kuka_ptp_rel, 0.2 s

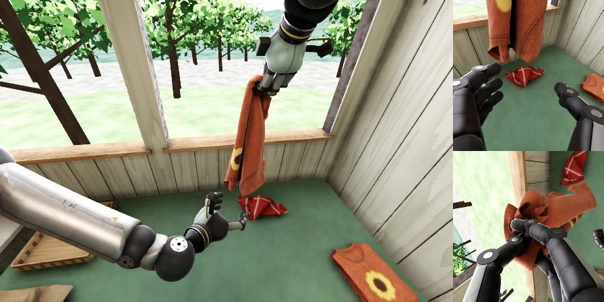R joints 155 31 -116 98 -73 20 -26, 598 -171 738, 63 3 -77, -77 -2 -64, 0, tips 0 -4 143, 23 -13 140, 0 13 149, -23 -7 143. L joints 103 25 -133 136 18 -63 -172, 485 -65 399, 72 -58 -38, -62 -78 0, 74, tips 0 47 145, 23 -45 146, 0 -45 146, -23 -45 146. Torso joints 910. Base. Head -7 34. Camera 143 -11 854, 82 -10 -57, -12 -99 0

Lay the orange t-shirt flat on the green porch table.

L: PTP_REL {A1 -0.34, A2 -0.41, A3 2.14, A4 -1.00, A5 -4.67, A6 -0.36, A7 3.83}
L: GRIP(61.9)
L: SET_thumb({thumb_x 0.0, thumb_y -6.3, thumb_z 0.0})
L: SET_index({index_x 0.0, index_y 6.2, index_z 0.0})
L: SET_middle({middle_x 0.0, middle_y 6.7, middle_z 0.0})
L: SET_ring({ring_x 0.0, ring_y 6.7, ring_z 0.0})
